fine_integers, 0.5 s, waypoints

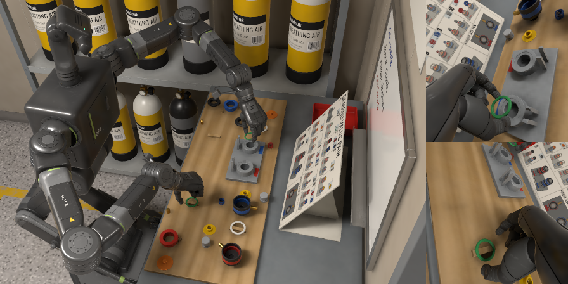R 393 -103 878, 0 0 -100, 67 74 -1, 36, tips 15 12 124, 15 82 126, 6 44 74, -10 40 66, -21 39 60. L 545 178 912, -1 0 -100, -66 75 1, 20, tips 15 -21 124, 15 -69 125, 6 -43 72, -10 -40 64, -21 -39 58. Base. Camera 735 -979 2049, -19 68 -70, 97 23 -5
39328,-10251,87772,-11253,-29300,70,3566,1475,1197,12446,1488,8155,12550,613,4370,7436,-966,4039,6600,-2147,3918,5985,54484,17806,91171,11135,-29284,-103,2017,1489,-2097,12397,1494,-6881,12492,627,-4347,7197,-951,-4009,6443,-2099,-3894,5782,0,0,0

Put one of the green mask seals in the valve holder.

39281,-10234,87785,-11254,-29304,70,3595,1476,1168,12448,1483,8173,12551,614,4378,7436,-971,4066,6601,-2121,3984,5956,54651,17836,90897,11291,-29307,-92,1872,1488,-2198,12368,1482,-6784,12473,614,-4347,7261,-958,-4020,6441,-2078,-3891,5763,-5,-3,-3
